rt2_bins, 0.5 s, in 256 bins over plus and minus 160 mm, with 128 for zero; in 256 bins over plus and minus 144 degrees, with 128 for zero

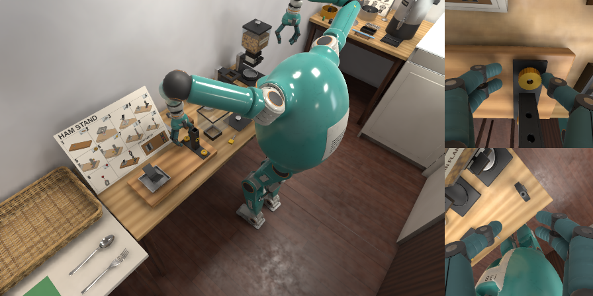R 278 -297 321, 1 1 -100, -63 -77 -2, 44, tips 0 -31 145, 12 30 147, -12 30 147. L 323 375 60, -16 -1 -99, 0 -100 1, 50, tips 0 37 146, 12 -30 147, -12 -30 147. Base. Camera -352 883 1059, 40 -47 -79, -73 -69 4

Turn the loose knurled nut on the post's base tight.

0 128 128 128 128 128 128 167 128 128 128 128 128 128 128 128 128 115 138 128 128 128 128 187 128 123 128 128 128 128 128 128 128 128 128 128
